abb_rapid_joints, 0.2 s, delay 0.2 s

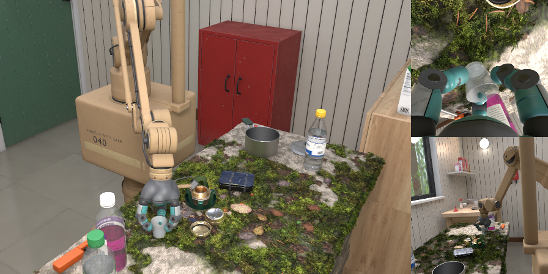R joints -49 58 141 -6 72 19, 498 499 846, 28 16 -95, 81 49 32, 36, tips 0 -27 119, 24 14 119, -26 15 119. Torso joints 124. Camera 1204 1071 1550, -76 -47 -45, -54 84 2
MoveAbsJ [-48.8,57.7,141.3,-6.4,72.3,18.6], vmax, fine, tool0;
g_MoveTo 35.7;
Set_thumb [0.0,-26.7,119.1];
Set_index [23.9,13.8,119.3];
Set_middle [-26.4,15.3,119.0];
Set_torso [123.8];

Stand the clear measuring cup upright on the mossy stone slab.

MoveAbsJ [-48.7,58.9,142.2,-6.3,72.3,18.3], vmax, fine, tool0;
g_MoveTo 21.1;
Set_thumb [0.0,-23.1,117.3];
Set_index [18.8,11.3,116.7];
Set_middle [-22.2,12.7,117.0];
